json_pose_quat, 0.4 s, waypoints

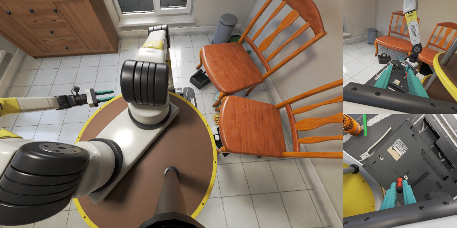R 196 -384 384, 0 0 -100, 27 -96 0, 16. L 456 -98 706, -39 -85 -34, -91 42 0, 40. Camera -100 -44 1375, 23 -28 -93, -77 -64 0
{"right": {"position": [0.196, -0.384, 0.384], "rotation": [0.001, -0.991, -0.135, -0.002], "gripper": 0.016}, "left": {"position": [0.456, -0.098, 0.706], "rotation": [0.483, 0.441, -0.690, 0.309], "gripper": 0.040}}

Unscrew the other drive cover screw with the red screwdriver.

{"right": {"position": [0.196, -0.383, 0.381], "rotation": [0.000, -0.828, -0.561, 0.002], "gripper": 0.000}}
